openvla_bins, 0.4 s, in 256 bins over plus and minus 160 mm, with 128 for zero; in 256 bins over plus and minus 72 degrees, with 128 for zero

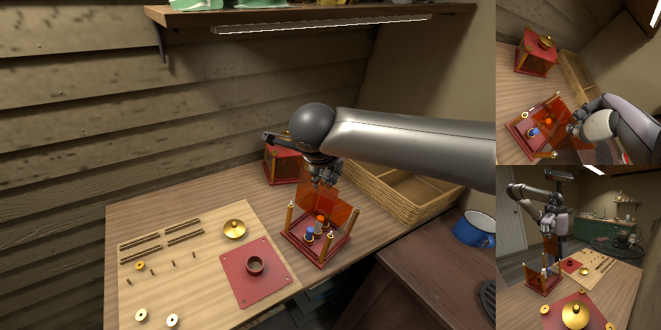R 155 36 490, 1 79 62, 70 -45 56, 1, tips 13 32 105, 18 45 106, 4 46 105, -11 43 102. Base. Camera 594, 0 -79 -61

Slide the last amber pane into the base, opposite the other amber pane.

128 142 139 128 128 128 0 128 128 128 128 128 128 128 128 128 128 128 128 128 128 128
